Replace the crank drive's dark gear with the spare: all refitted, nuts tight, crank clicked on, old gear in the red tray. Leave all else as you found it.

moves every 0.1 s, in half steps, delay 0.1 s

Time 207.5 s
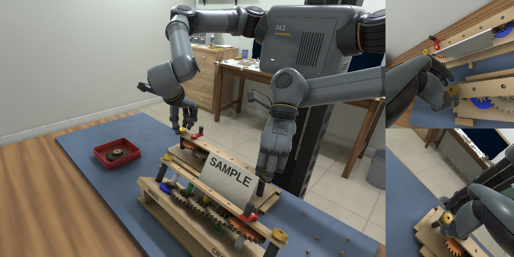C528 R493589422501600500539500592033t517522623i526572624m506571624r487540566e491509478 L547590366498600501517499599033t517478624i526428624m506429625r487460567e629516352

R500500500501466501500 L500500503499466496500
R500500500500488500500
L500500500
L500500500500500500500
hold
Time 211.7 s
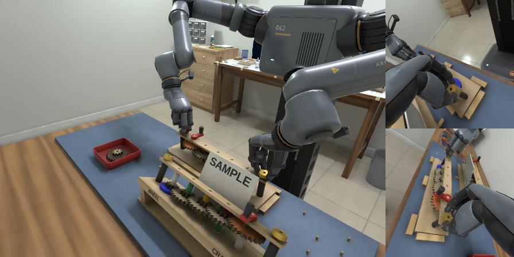C528 R493589422500600499540499408018t517530623i525565624m506563624r486543556e489494518 L548590365499600500531500405018t518471623i525436624m506437624r486457556e631506352

R497500500500538503500t503528489i499487496 L499498501500532500500t502471488i499513495
R500500500500538500500t504529488i499485495m500488495 L499498501501532499500t502470488i499514495m500513495
R501500499499538499500 L497498503500534497500
R501500499499548499500m500487495 L497498503499542499500r500500499e465504504
R500500500500558500500 L497498503499550501500m500513494
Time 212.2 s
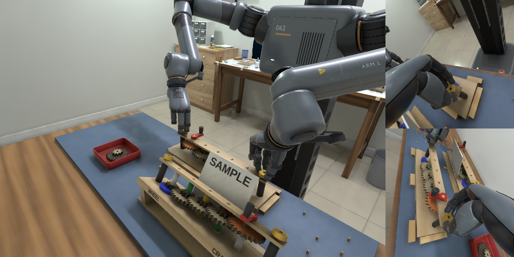C528 R494589422500600500506500400016t515531623i525563624m506563624r486543556e490497524 L548590365499600500501500400016t517470623i525437624m506437624r486457557e624509353

R499500499499566501500 L497498503500556500500
R499500499499576501500 L499498501499564499500e448506510
R497500497499588501500 L499498501499574499500
R497500497499594501500 L497498500499578499500
R497500497499594501500t507529488 L497498500499578499500e453500516
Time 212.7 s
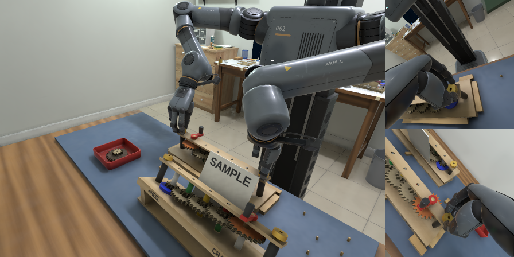C528 R493589422499600499440499420016t515531623i525563624m506563624r486543556e489509523 L548590365498600500445499417016t517470623i525437624m506437624r486457556e611511356

R497500497500594500500 L499498501499580499500
R497500497501594501500 L499498501497580500500
R497500500503594500500e494530412 L499500501497578500500
R497500500503586500500e498514417 L499500501499572499500
R497500500503558503500 L499498501499550499500
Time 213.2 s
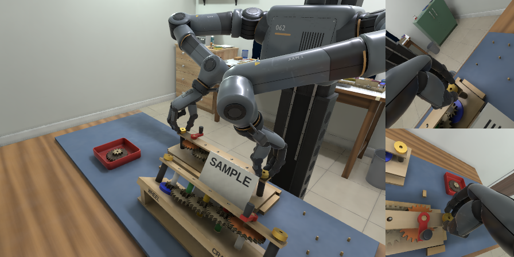C528 R493589421500600498400500494016t515531623i525563624m506563624r486543556e486516503 L547590365498600501403499474016t518470623i525436624m506437624r486457556e604510358

R499500501501530501500 L499498501497524500500
Rt509529488 L500498500497510500500
hold
hold
Lt499471488i499516495
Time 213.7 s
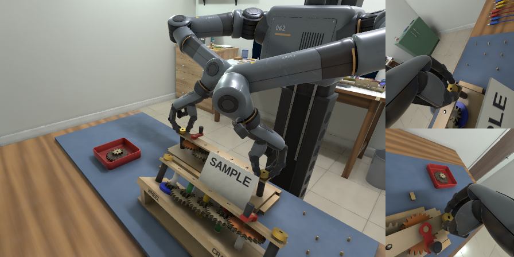C528 R493589421499600499401499514016t515531623i525563624m506563624r486543556e487518500 L547590365499600500400499491016t519469623i525436624m506437624r486457556e603510359

hold
hold
L500498500
Lt498471488
hold
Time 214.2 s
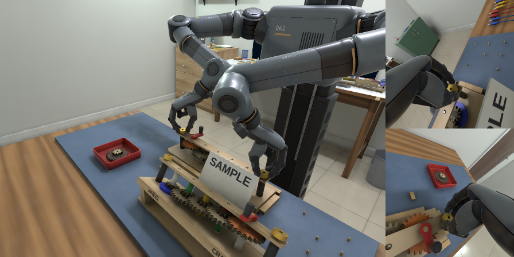C528 R493589421499600499401499514016t516531623i525563624m506563624r486543556e487518500 L547590365499600500400499491016t519469623i525436625m506437624r486457556e603510359

hold
hold
R497500500500516500500 L500498500500514500500
R497498500500528500500 L499496501500526500500
R497500500500526500500 L499498501500526500500e496492501
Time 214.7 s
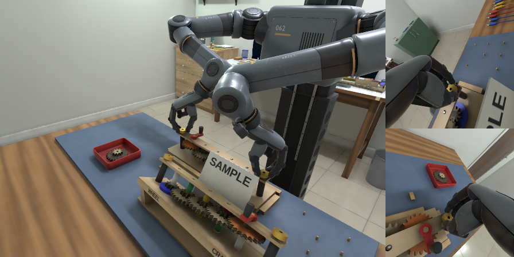C528 R493589421499600499402499521016t516530623i525563624m506563624r486543556e487519498 L547590365499600500400499497016t518469623i525438624m506436624r486457556e603510359

R497500500500518500500 L499498504500518500500
L499498504500510500500t498472488i499513495
R497500500500504500500
hold
hold
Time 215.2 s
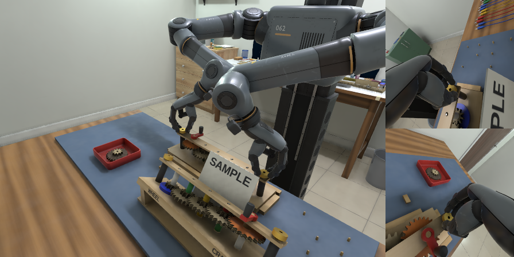C528 R493589421499600500405499531016t516530623i525563624m506563624r486543556e487520496 L547590365499600500400499508015t518469623i525438624m506436625r486457556e603509359

R499500501500524500500
R499498501500544500500
R497500500500540500500t509529488m500487494e506510475 Lt497472488m500516493
R499500501500524500500
hold
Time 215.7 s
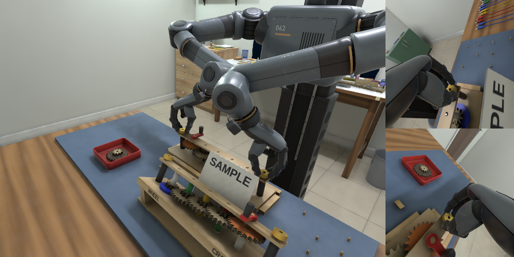C528 R493589421499600500415499553016t517530623i525563624m506563624r486543556e488522492 L547590365499600500400499508015t518469623i525438624m506436625r486457556e603509359

R499500501500504500500
hold
hold
R499500501500530500500e503484475
R499498501500556500500e504470462 Lt497473489
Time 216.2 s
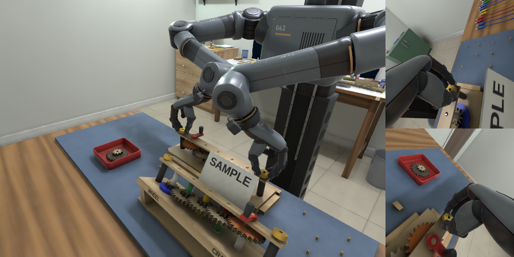C528 R493589421499600500421500561016t518530623i525563624m506563624r486543556e488521490 L547590365499600500400499508015t518469623i525438624m506435625r486457556e603509359

R499500501500548500500
R499500501500526500500
R501500504500510500500t502528488i499489496m500485493
R501500504500504500500t500526489
R503500503
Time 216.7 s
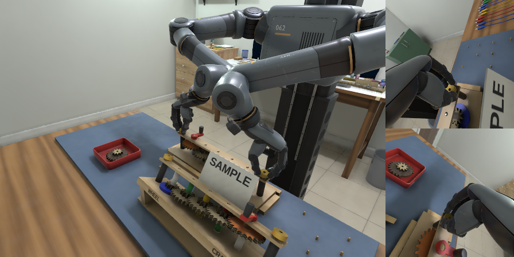C528 R493589421499600500437499578014t522532623i525561623m506564624r486543556e489520486 L547590365499600500400499508015t517469623i525438624m506435625r486457556e603509359

hold
Rt499520492i499492497m500488495 Lt498479493i500509497m500513495
Rt500507498i500497499m500496498 Lt499493498i500503499m500505498
Rt500499500i500501500m500501500 Lt500501500i500499500m500499500
Ri500501500m500501500e500506503 Lt500501500i500499500m500499500
R503496503t500499500i500502500m500502500 L500496503t499502500i500499500m500498500
R503480503t500499500i500502500m500502500 L500480503t499502500i500499500m500498500
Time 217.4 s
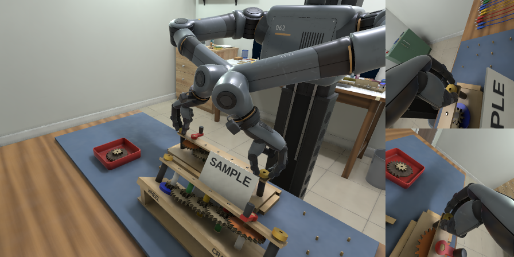C528 R493589421499600500438499578019t522529623i525563624m506566624r486543556e489520486 L547589365499600501400499508021t517471623i525435624m506433625r486457556e603509359

R500462503500494500500t499494500i501506500m500505500r500499502 L501462501500496500500t500506500i500495500m500495500r500501502
R492458509500466500500t497487500i501513501m500511500r500499505e490462527 L508460491500466500500t500511500i501488500m500490500r500501505
R484464516500434500500t496486500i501514501m500512500r500497506e486450551 L516468482500434500500t500514500i501486500m500488499r500502508
R479474521500416500500r500498506e486454576 L518478476500418500500t500510500m500492499e528492489
R477482523500412500500t498495500r500499505e490460592 L520486474501414499500r500501505e537492489
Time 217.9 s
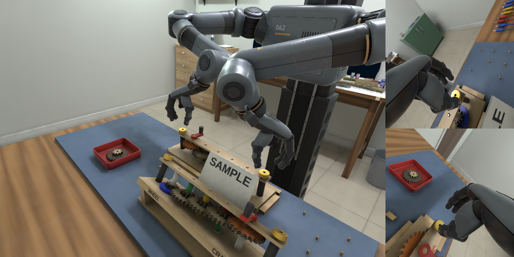C528 R490580424499600500411499546046t518516623i526578625m506579624r487540562e487511497 L550581362499600500405499468047t516485623i526421625m506420624r487460563e608505357

R475484523500410500500i500502500r500500504e499462603 L520488474501414499500r500500503e544492487
R476486524500408500500t499499500e509466613 L520488477500414500500
R476486524500408500500e520464616 L518486476500414500500
R476488524499410499500 L520486477501414501500
R475488523499410499500 L521486476501412501500
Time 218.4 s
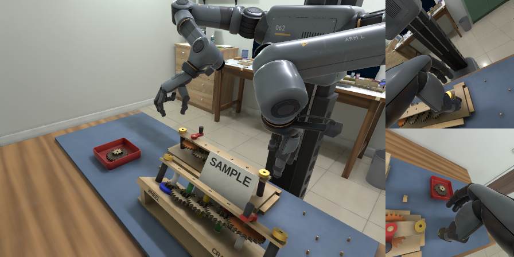C528 R483576430499600500407499463050t517514623i527580625m506580624r487540566e490501526 L555577356499600499459499409050t516487623i527420624m506420624r487460566e622503353

R475486523499410499500 L520488477500414500500
R476486524499414499500 L517488477500420500500e571480500
R475490523499420499500 L517490480501424501500e574476506
R476490518499428499500 L516490482501430501500e566480507
R479488513499438499500 L516492484501440501500e558480510
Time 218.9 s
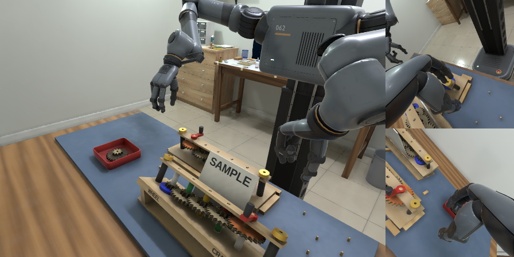C528 R477573436499600500460500408050t517514623i527580625m506580624r487540566e499494542 L559574350500600499532499405050t516487623i527420624m506420624r487460566e642498353

R482490513499444499500 L514492486500448500500e551484511
R482492513500446500500 L511492486500446500500e550486513
R482492513500444500500 L513492484500442500500
R484492513500442500500 L516490484500438500500
R490492510500454500500 L516490484501434501500
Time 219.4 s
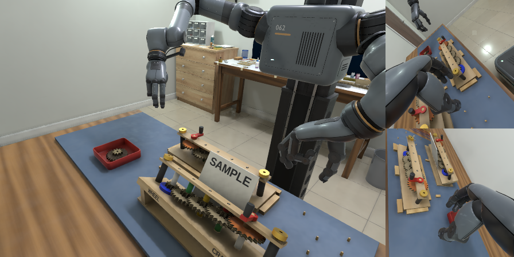C528 R472571440499600499511499401050t517514623i527580625m506580624r487540566e499491541 L563572346500600499577499436050t516487623i527420624m506420624r487460566e656494357

R497494506500472500500 L516490482499430501500
R500498503501488499500 L513492487499446501500
L507494496501470501500
L501498499500488500500
R497502500500500500500
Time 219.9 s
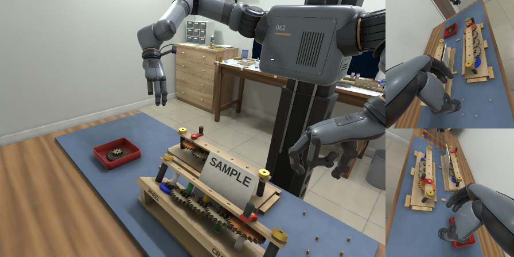C528 R472570440500600499524499403050t517514623i527580625m506580624r487540566e498492539 L565570343500600500596500471050t516487623i527420624m506420624r487460566e666491362

L500500500500500500500
hold
hold
hold
hold
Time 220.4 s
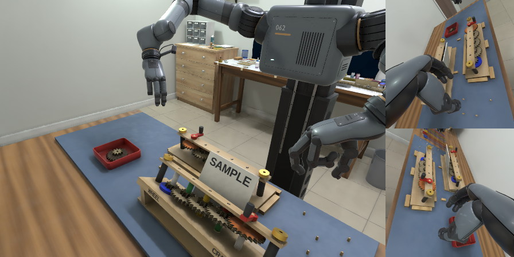C528 R472570441500600499524499403050t517514623i527580625m506580624r487540566e498492539 L565570343500600500596500471050t516487623i527420624m506420624r487460566e666491362

L500502500
hold
hold
hold
hold
hold
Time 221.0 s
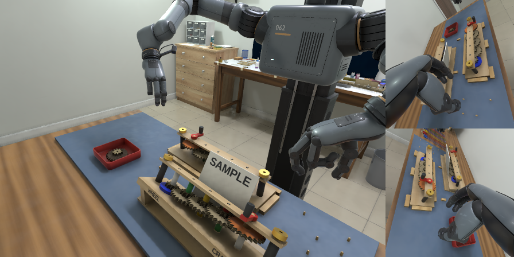C528 R472570441500600499524499403050t517514623i527580625m506580624r487540566e498492539 L565571343500600500596500471050t516487623i527420624m506420624r487460566e666491362

hold
hold
hold
hold
hold
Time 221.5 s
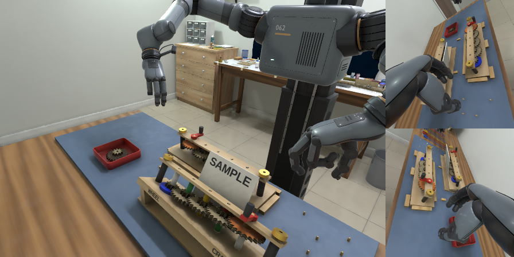C528 R472570441500600499524499403050t517514623i527580625m506580624r487540566e498492539 L565571343500600500596500471050t516487623i527420624m506420624r487460566e666491362

done
